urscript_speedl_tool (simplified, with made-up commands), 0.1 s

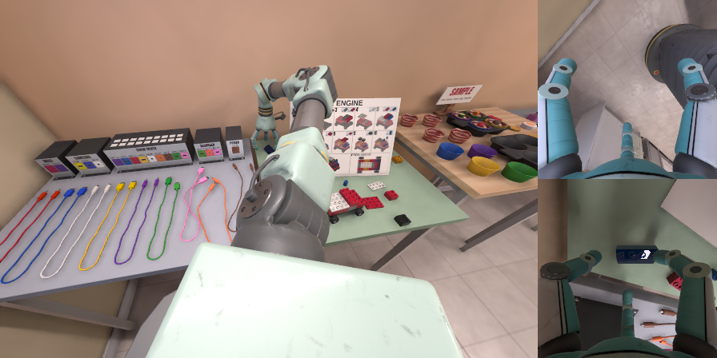R -14 486 716, 0 100 0, 1 0 -100, 82, tips 0 -49 147, 43 24 147, -42 24 146. L -314 297 -441, 0 100 0, -8 0 100, 142, tips 0 82 147, 71 -41 147, -71 -41 147. Base. Head -80 45. Camera 528, 0 71 71, 100 0 0

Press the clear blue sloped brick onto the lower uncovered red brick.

right: speedl(in_tool([-0.015, 0.005, 0.051, 0.00, 0.00, 0.00]), a=5)
right: rq_move(108)
right: set_thumb([0.000, 0.000, 0.000])
right: set_index([0.000, 0.000, 0.000])
right: set_middle([0.000, 0.000, 0.000])
left: speedl(in_tool([0.000, 0.000, 0.000, 0.00, 0.00, 0.00]), a=5)
left: rq_move(0)
left: set_thumb([0.000, 0.000, 0.000])
left: set_index([0.000, 0.000, 0.000])
left: set_middle([0.000, 0.000, 0.000])
set_base([0.000, 0.000, 0.00])
set_head([0.00, 0.00])
